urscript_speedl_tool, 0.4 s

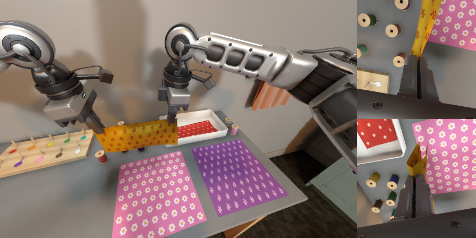R -23 225 304, -15 98 9, 24 13 -96, 2. L -226 225 255, 9 99 14, 24 12 -96, 2. Base. Camera 426, 0 60 80, 100 0 0

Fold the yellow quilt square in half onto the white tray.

speedl(in_tool([0.146, -0.080, -0.007, 0.11, 0.00, -0.02]), a=5) # right
rq_move(254) # right
speedl(in_tool([0.141, -0.079, 0.029, 0.10, -0.01, -0.01]), a=5) # left
rq_move(246) # left
set_base([0.000, 0.000, 0.000])
